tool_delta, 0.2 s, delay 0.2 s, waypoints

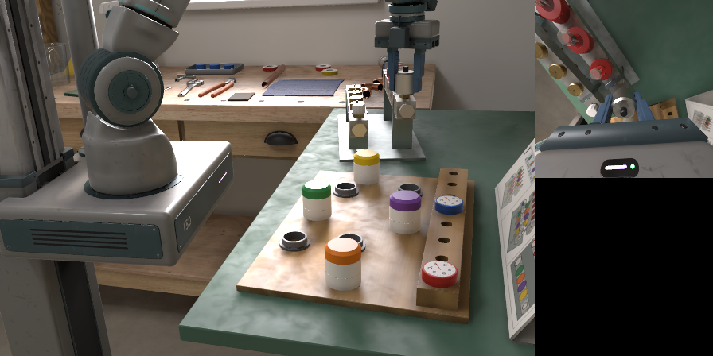R 254 249 1100, 0 100 0, 81 0 -59, 37. Base. Camera 397, -2 36 93, 100 6 0

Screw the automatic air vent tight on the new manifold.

R501500500500500606496 B500500500
